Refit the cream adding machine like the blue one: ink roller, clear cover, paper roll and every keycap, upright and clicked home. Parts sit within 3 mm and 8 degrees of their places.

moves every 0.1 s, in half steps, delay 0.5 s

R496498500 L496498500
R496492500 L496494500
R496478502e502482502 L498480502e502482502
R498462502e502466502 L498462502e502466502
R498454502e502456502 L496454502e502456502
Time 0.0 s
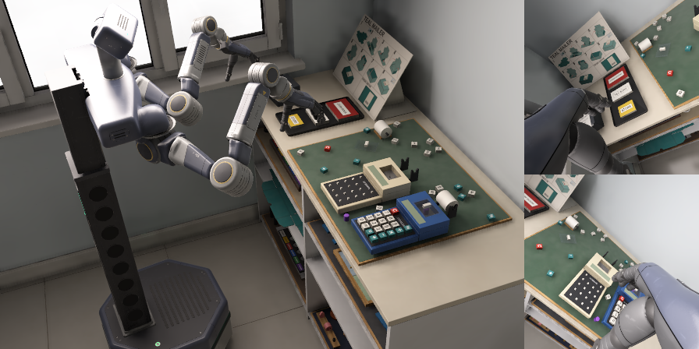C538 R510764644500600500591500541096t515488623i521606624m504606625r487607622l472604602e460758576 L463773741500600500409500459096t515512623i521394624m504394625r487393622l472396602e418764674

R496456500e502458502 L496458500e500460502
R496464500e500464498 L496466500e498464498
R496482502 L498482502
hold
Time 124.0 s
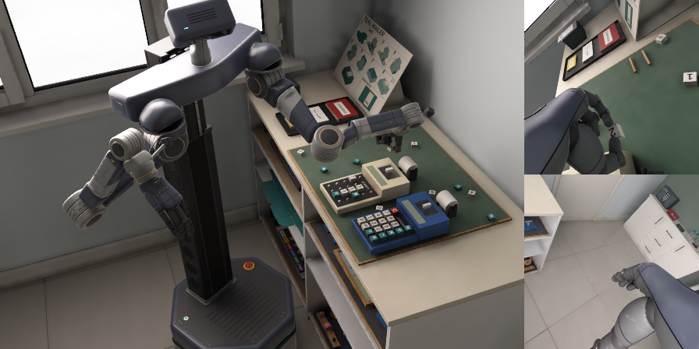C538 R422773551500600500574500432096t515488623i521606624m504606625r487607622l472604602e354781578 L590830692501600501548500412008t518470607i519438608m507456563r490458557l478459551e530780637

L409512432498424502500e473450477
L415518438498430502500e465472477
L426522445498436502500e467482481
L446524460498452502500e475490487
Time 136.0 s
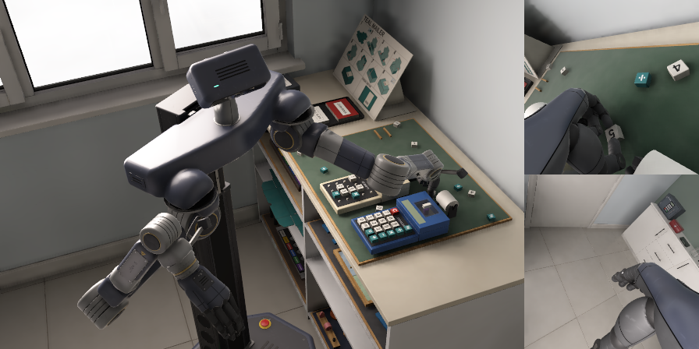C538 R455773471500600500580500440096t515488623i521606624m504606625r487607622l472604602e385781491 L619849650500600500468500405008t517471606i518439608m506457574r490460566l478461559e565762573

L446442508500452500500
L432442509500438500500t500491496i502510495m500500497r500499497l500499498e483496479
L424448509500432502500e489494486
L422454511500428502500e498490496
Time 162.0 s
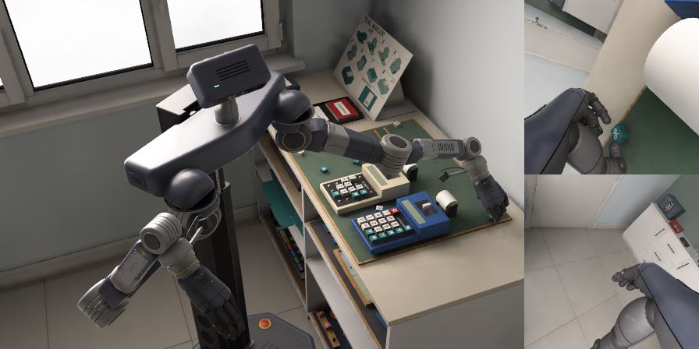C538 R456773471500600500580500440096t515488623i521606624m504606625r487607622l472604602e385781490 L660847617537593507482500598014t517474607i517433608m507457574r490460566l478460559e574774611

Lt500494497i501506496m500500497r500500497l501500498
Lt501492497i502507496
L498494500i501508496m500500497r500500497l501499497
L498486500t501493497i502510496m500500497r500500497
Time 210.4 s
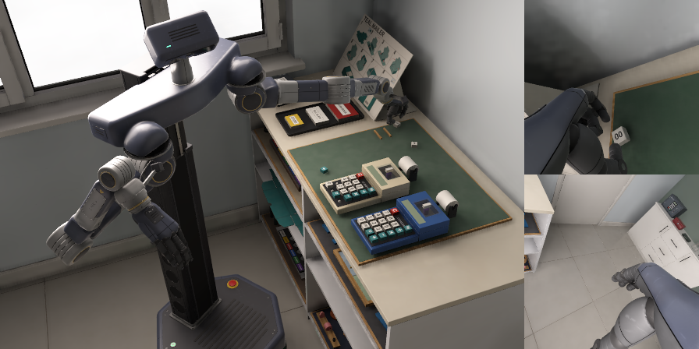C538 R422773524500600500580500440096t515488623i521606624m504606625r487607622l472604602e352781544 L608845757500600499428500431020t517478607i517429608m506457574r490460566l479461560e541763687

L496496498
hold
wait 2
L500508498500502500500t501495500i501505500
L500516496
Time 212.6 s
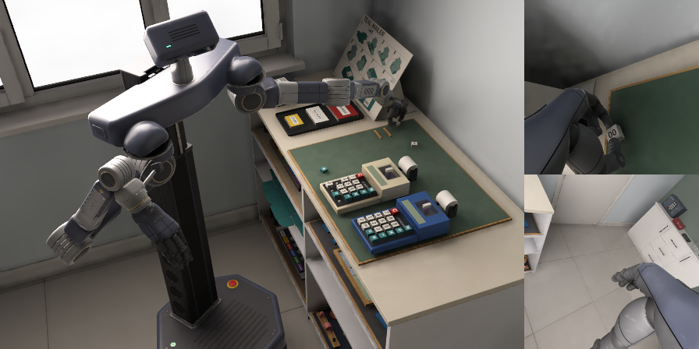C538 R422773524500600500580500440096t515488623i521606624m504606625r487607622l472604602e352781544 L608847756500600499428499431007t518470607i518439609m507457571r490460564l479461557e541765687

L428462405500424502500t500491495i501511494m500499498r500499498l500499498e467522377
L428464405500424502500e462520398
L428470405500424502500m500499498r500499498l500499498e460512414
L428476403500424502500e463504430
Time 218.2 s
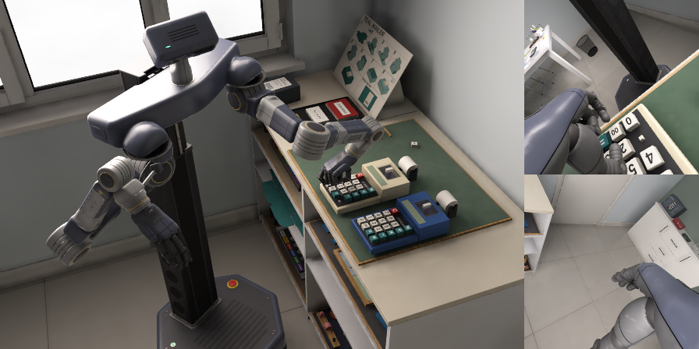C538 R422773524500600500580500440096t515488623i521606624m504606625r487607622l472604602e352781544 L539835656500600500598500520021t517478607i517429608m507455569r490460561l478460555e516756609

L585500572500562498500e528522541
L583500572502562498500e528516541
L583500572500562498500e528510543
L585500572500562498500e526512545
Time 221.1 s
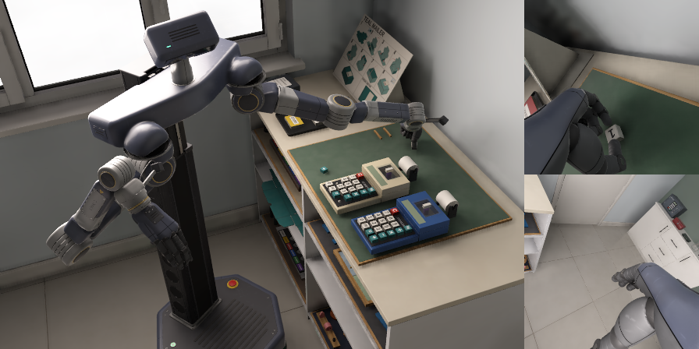C538 R422773524500600500580500440096t515488623i521606624m504606625r487607622l472604602e352781544 L618848721500600500481500402011t517472607i518436608m507456574r490460566l478461559e541774670

L498494500t501495498i501505498l501500497
L496486498500498500500i501507497m500500497r500500497
L488474493500492500500t500495498m500500497r500500497l500500498
L475464483500482500500i501508496m500500497l500500498e504476444
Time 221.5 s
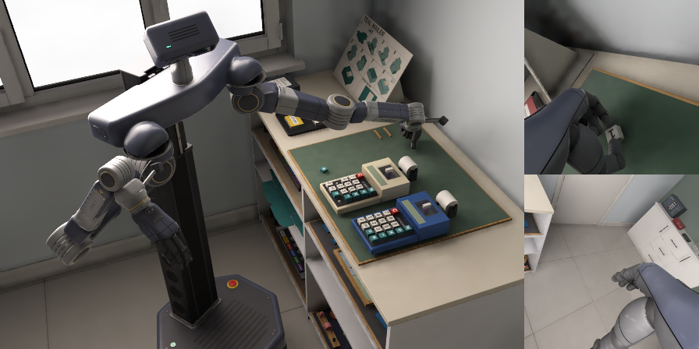C538 R422773524500600500580500440096t515488623i521606624m504606625r487607622l472604602e352781544 L618848721500600500481500402008t517471607i518439609m507456574r490460566l478461559e541774671

L452458466500466500500t499494497m500500497r500499498l500499498
L434456453500452500500t500493496i502509496m500500497r500499498l500499498
L421454443500442500500
L413456438500434500500t500492495i502510495m500500497r500499498l500499498e487474427
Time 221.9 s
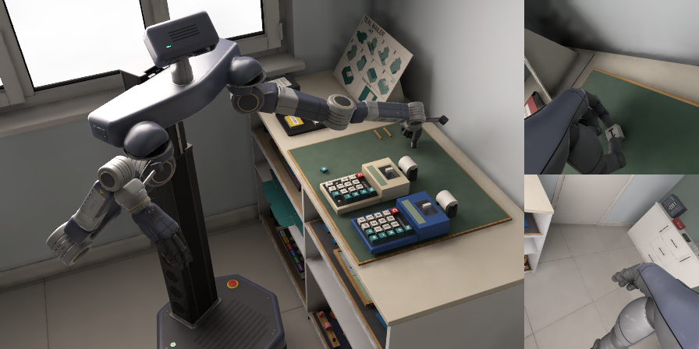C538 R422773524500600500580500440096t515488623i521606624m504606625r487607622l472604602e352781544 L618847721500600500482500402008t518470607i518438608m507456571r490460563l479461557e541773669

L409462436500432502500
L409468436498432502500m500499498r500499498l500499498
L411480436498432502500
L413492436500432502500e482490461
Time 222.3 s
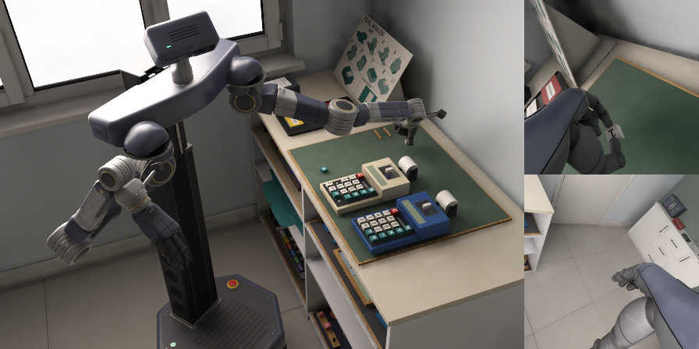C538 R422773524500600500580500440096t515488623i521606624m504606625r487607622l472604602e352781544 L609839714500600500505500400008t518470607i518439608m507456567r490460560l479460554e541769653

L411498436500432502500m500499499r499499499e482482461
L411500436498430502500e480482463
L411500436498430502500e478488465
L411500436498432502500e476484463
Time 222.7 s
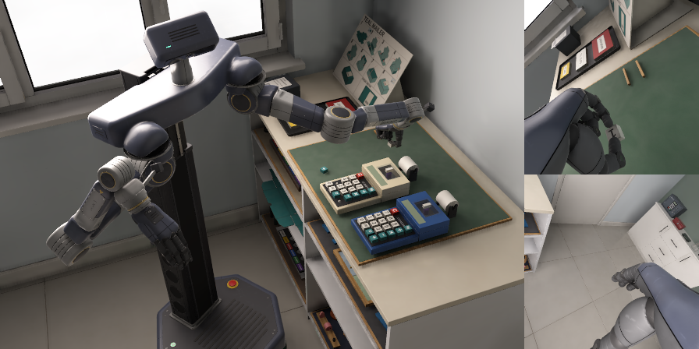C538 R422773524500600500580500440096t515488623i521606624m504606625r487607622l472604602e351781544 L593832702501600500546499411007t518470607i518439608m507456564r490459558l478459553e537764638

L411502436500432502500e474486463
L413508438500432502500e474484465
L421516441498436502500e477488471
L430522449498444500500e479490475
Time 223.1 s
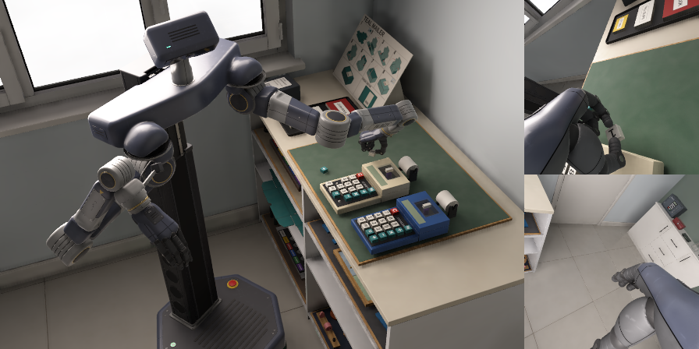C538 R422773524500600500580500440096t515488623i521606624m504606625r487607622l472604602e351781544 L571830686501600500587499451008t518470607i518439608m507455563r490458557l478458551e532761628

L448524464500460500500
L469522477500476502500
L486516491498488502500
hold
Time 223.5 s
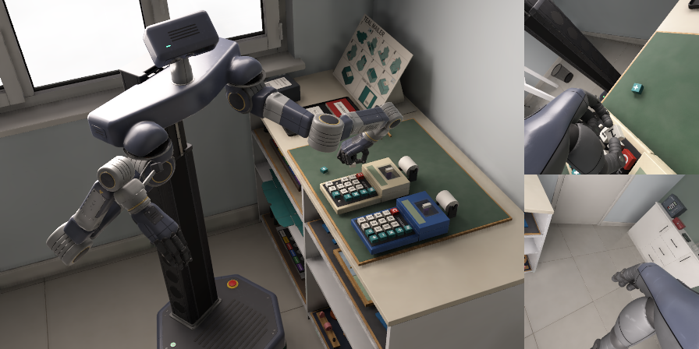C538 R422773524500600500580500440096t515488623i521606624m504606625r487607622l472604602e352781544 L552831672501600500600499499008t518470607i518439608m507455563r489458557l478458551e527757619

L498504504
hold
L500500502
hold
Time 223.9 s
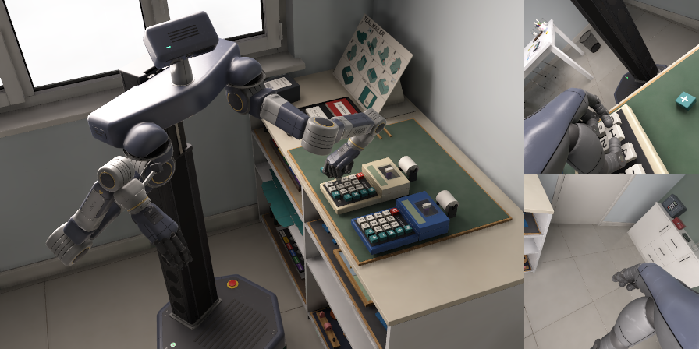C538 R422773524500600500580500440096t515488623i521606624m504606625r487607622l472604602e351781544 L541836663500600500595500530008t518470607i518439608m507455563r489458557l478458551e522757615

hold
L500504500
L500510500
L498512500500502500500
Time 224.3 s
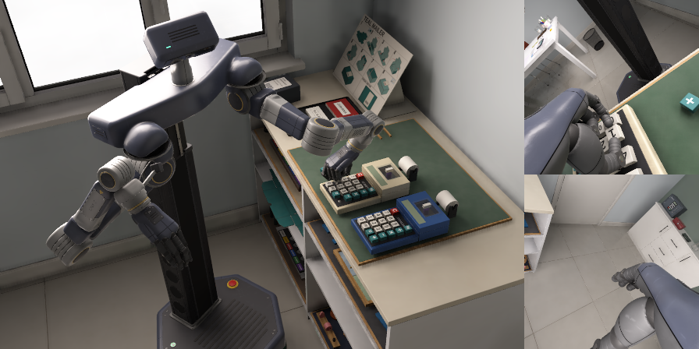C538 R422773524500600500580500440096t515488623i521606624m504606625r487607622l472604602e351781544 L540837662500600500595500531008t518470607i518439608m507455563r489458557l478458551e523757615

L498510502
L500508502
L500506502
L498506502
hold
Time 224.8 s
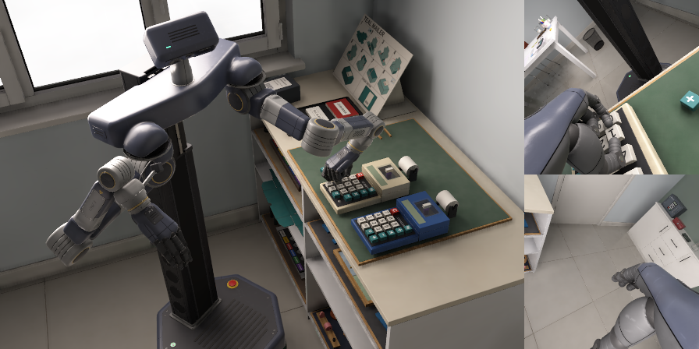C538 R422773524500600500580500440096t515488623i521606624m504606625r487607622l472604602e351781544 L540838662500600500595500531008t518470607i518439608m507455563r489458557l478458551e523758615

hold
L500504500
Lt500495497i501506497
L500502500t500499500i500501500
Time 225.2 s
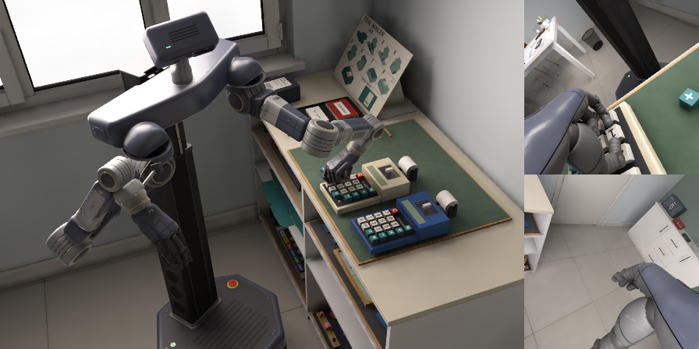C538 R422773524500600500580500440096t515488623i521606624m504606625r487607622l472604602e351781544 L540840662500600500595500531008t518470607i518439608m507455563r489458557l478458551e523759615

L500498502t500501500i500499500
L498494502t500503500i500497500
L498490504t500505501i500496500
L496488508500498500500t499508501i499491500m500501504r500500502l500501501
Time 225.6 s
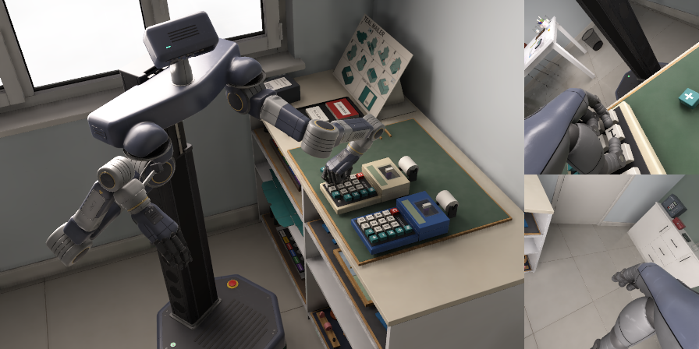C538 R422773524500600500580500440096t515488623i521606624m504606625r487607622l472604602e352781544 L540840662500600500595500531008t518470607i518439608m507455563r489458557l478458551e523760616

L493486522500494500500t499505500m500502507r501503504l501503503
L486484545500488500500t499502498i499495499m500502507r500502506l501502505e521492521
L479490569500482500500m500501507r500501504e534496537
L474510587500476500500r500500503l500500502e544512556
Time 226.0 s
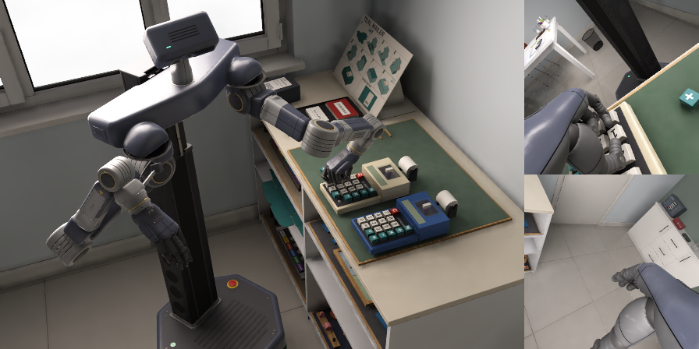C538 R422773524500600500580500440096t515488623i521606624m504606625r487607622l472604602e351781544 L540840662500600500595500531011t518472607i518437608m507455563r489458557l478458551e522759615

L470528593500476500500m500500503r500500502l500500502
L474536583500478500500r500500502
L479536565500484500500m500500501r500500502
L488524539500490500500r500500502l501500502
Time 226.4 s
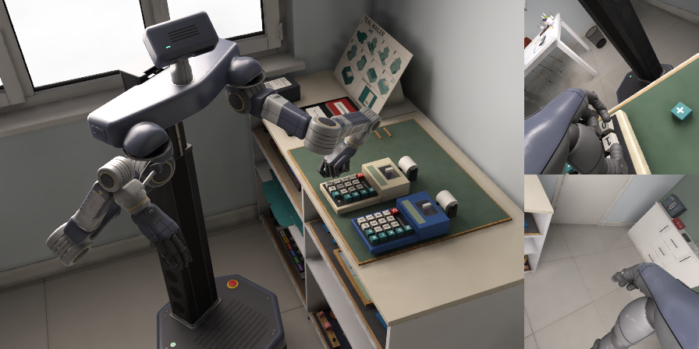C538 R422773524500600500580500440096t515488623i521606624m504606625r487607622l472604602e351781544 L538836669500600500593500537020t517478607i517429608m507457570r490460561l479461555e525758617

L493512518
hold
hold
hold
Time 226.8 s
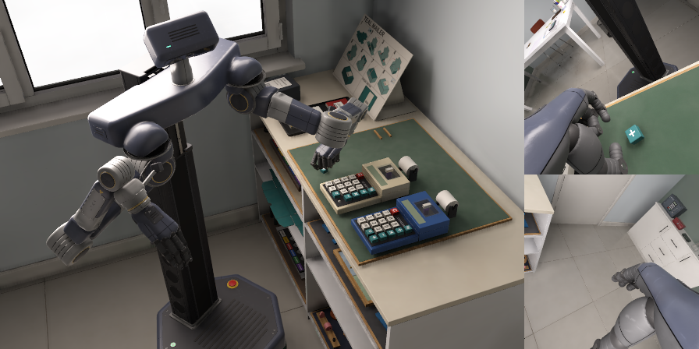C538 R422773524500600500580500440096t515488623i521606624m504606625r487607622l472604602e352781544 L532842687500600500585500552019t517477606i517429607m507457573r490460564l478461558e534763631

hold
L500510500500498498500t500495500i500505500
L502518498
L500516498
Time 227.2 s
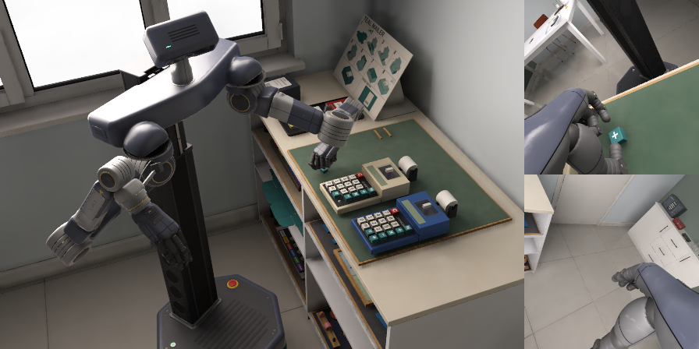C538 R422773524500600500580500440096t515488623i521606624m504606625r487607622l472604602e352781544 L531845691500600500584501555019t517477606i517429607m507457574r490460566l479461559e536766636

L498510498t500498500i500505500e502498504
L500506500
Lt500498500i500505500
Lt500497500i500505500
Lt500497500
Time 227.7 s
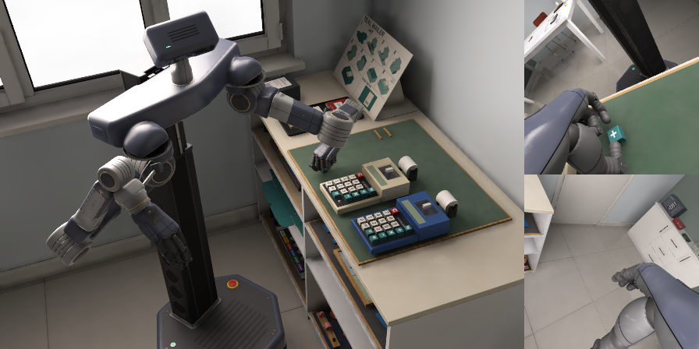C538 R422773524500600500580500440096t515488623i521606624m504606625r487607622l472604602e352781544 L531847690501600500583500555014t517474606i517433607m507457574r490460566l479461559e536767637

Lt500500499i500501499
Lt501497498i501503498m500500498r500500498l500500499
L498496500m500500497r500500497l500500498
L498490500500502500500t501496499i501505498l500500497
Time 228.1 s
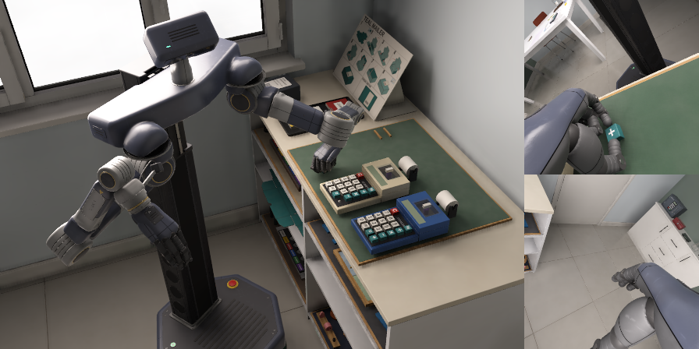C538 R422773524500600500580500440096t515488623i521606624m504606625r487607622l472604602e352781544 L532849690501600500583500555009t517472606i518437608m507457574r490460566l479461559e536767637

L500480496500510500500t500496498i501506497m500500497r500500497
L502474490500522500500t500495498i501507497m500500497r500500497l501499498
L501470480500540500500i501508497m500500497l501499498
L503468472500558500500t499494497m500500497r500499497l501499498e461488434
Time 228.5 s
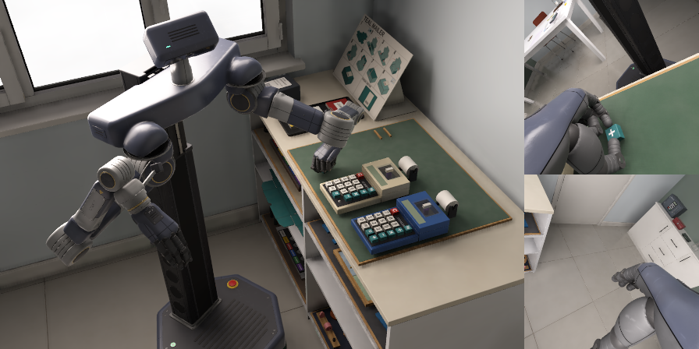C538 R422773524500600500580500440096t515488623i521606624m504606625r487607622l472604602e352781544 L532848690501600500583500555008t517471606i518439608m507457574r490460566l479461559e536767637

L505468466500570500500t499493496i501509496m500500497l500500498
L506468462500576500500
L506468462500580500500t500491495i502510495m500499498r500499498l500499498e422494419
L506468462500580500500e417488426
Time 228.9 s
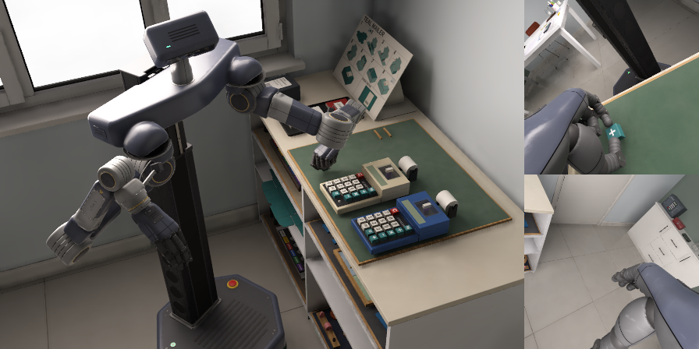C538 R422773524500600500580500440096t515488623i521606624m504606625r487607622l472604602e352781544 L532844688501600500589500545007t518470607i518438608m507457569r490460561l479460556e535766633

L506468462502580500500m500499498r500499498l500499498e409492434
L506472462502580500500e401496440
L506482462500580500500e400500450
L506490462500578500500m500499499r499499499l500499499e400500460
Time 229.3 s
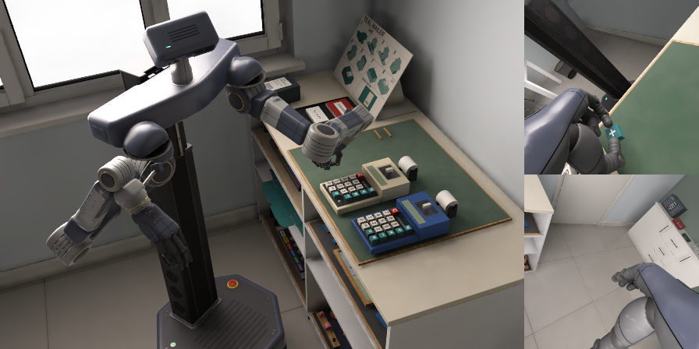C538 R422773524500600500580500440096t515488623i521606624m504606625r487607622l472604602e352781544 L533837680501600499600499492007t518470607i518438608m507457566r490459559l479460554e523764617

L506496464500578500500e403500470
L506500464500580500500e401502478
L506500462500580500500e401502486
L506500462500580500500e408500494
